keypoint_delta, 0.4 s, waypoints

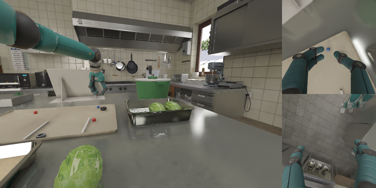R 519 -216 -219, 0 100 0, -71 0 71, 126, tips 0 -75 146, 12 74 147, -12 74 147. L -264 117 716, -9 90 43, 96 20 -22, 25, tips 0 21 145, 12 -21 147, -12 -20 147. Base. Head 45 10. Camera 228, 0 17 98, 100 0 0

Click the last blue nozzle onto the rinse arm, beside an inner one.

R500500500500500500500500500 L481549515503490520493489514t500500500i500500500m500499500 B500500500
